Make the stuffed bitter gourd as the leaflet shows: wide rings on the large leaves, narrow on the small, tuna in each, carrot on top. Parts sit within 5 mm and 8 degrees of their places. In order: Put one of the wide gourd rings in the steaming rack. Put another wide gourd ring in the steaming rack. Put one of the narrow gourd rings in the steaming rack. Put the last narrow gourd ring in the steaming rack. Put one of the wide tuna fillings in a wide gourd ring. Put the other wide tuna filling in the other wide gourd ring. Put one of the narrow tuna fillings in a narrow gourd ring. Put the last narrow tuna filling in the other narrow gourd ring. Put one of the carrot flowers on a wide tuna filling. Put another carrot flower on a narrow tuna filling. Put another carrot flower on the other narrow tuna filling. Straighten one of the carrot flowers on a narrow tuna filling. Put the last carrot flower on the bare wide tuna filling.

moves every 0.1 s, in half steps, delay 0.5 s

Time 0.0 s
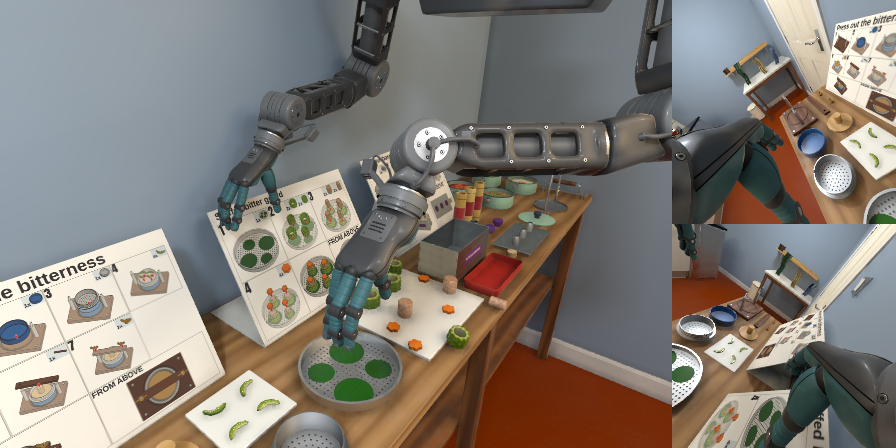C523 R459579455500600500436500423096t515488623i521606624m504606625r487607622e520517550 L507578372500600500564500577096t515512623i521394624m504394625r487393622e614524402

hold
R497486493 L502496516500504500500
R493462483 L506488541500510500500
R488436472 L508482564500516500500
R487420464 L511478576500520500500
R486410457 L511476585500520500500
R485406455 L511476587500520500500
R483404455 L511476587500522498500
R483404455 L511476585500522498500e517502507
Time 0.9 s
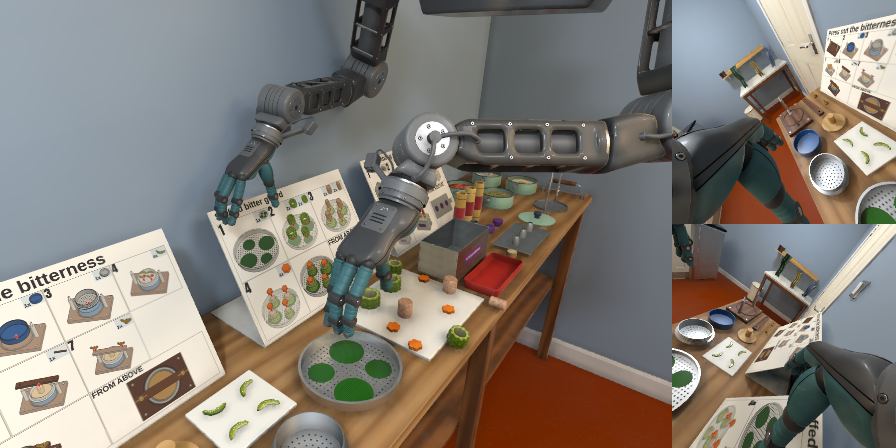C523 R458574452500600500436500423096t515488623i521606624m504606625r487607622e519517549 L507576378500600500568500573096t515512623i521394624m504394625r487393622e615524403

R483404455 L511476585500522500500
R481406455 L511476585502522500500
R477408452 L511476587502520500500
R473410449 L511474587500520500500
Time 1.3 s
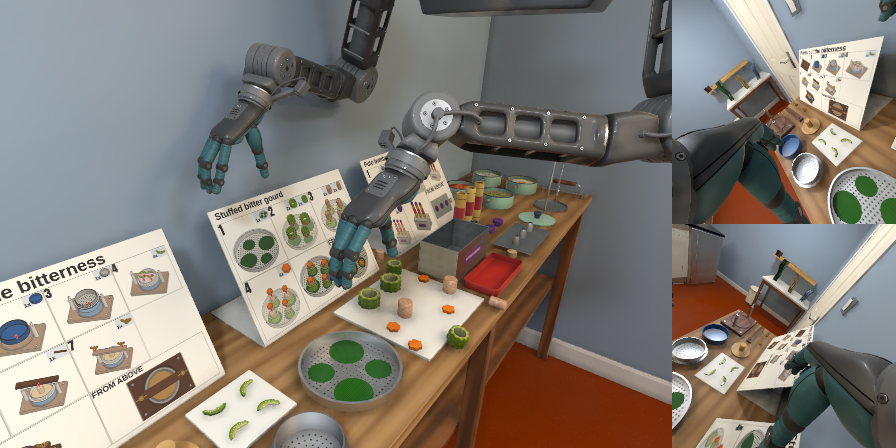C523 R455554443500600500436500423096t515488623i521606624m504606625r487607622e511519543 L510571396500600500579501562096t515512623i521394624m504394625r487393622e621525407

R472412447 L511474587500522500500
R468414445 L511474587500522498500
R464416444 L511476587502522498500e494502513
R462418444 L513476587502522500500e494502513
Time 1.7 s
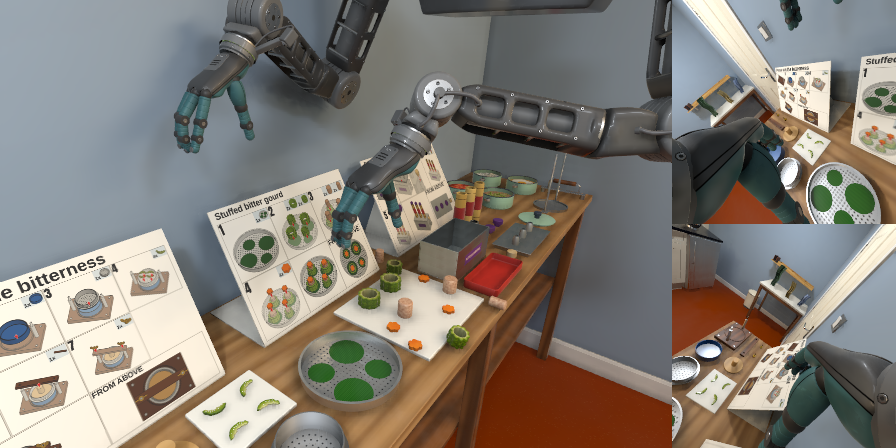C523 R450534433500600500436500423096t515488623i521606624m504606625r487607622e499521530 L512566415500600500588500548096t515512623i521394624m504394625r487393622e624526409

R460420441 L513476585500522500500e491504517
R460420441 L511476587500520500500
R462422444 L509476584500520500500
R465426448 L511476585502522498500
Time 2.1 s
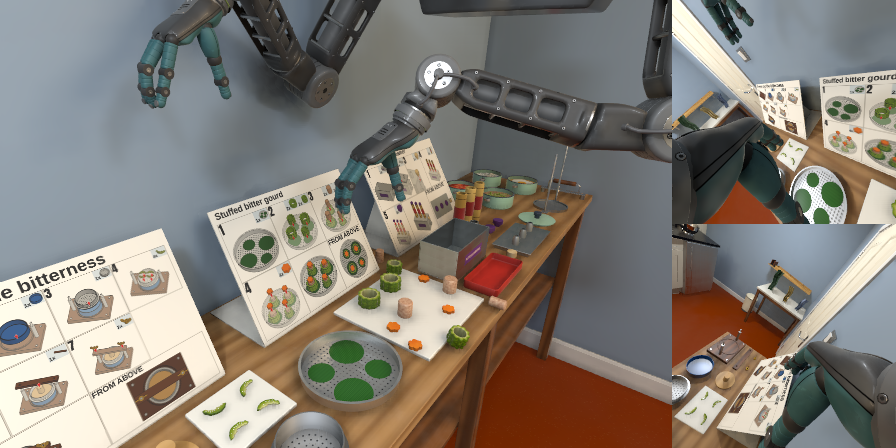C523 R444514421500600500436501423096t515488623i521606624m504606625r487607622e485518512 L515560434500600499594500533096t515512623i521394624m504394625r487393622e624527414

R470438457 L511478576502520498500
R477452464 L508482564500516500500
R487470478 L508490540500510500500
L504496517
